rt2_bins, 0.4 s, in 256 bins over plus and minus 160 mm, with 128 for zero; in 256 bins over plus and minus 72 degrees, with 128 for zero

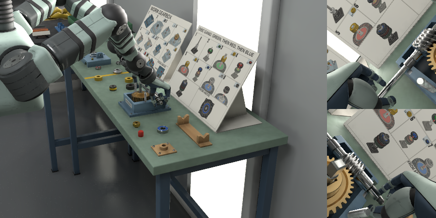R 564 49 42, -1 -1 -100, 100 0 -1, 14, tips 13 21 105, 12 58 106, 6 36 63, -9 34 55. L 567 236 46, 0 0 -100, -100 1 0, 14, tips 13 -21 104, 13 -58 105, 5 -36 62, -8 -34 55. Base. Camera -38 -1299 695, 38 83 -42, 91 -41 1

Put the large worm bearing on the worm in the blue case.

0 127 128 131 128 128 128 211 128 128 128 128 128 128 128 128 128 128 128 128 127 128 130 128 128 128 212 128 128 128 128 128 128 128 128 128 128 128 128 128 128 128
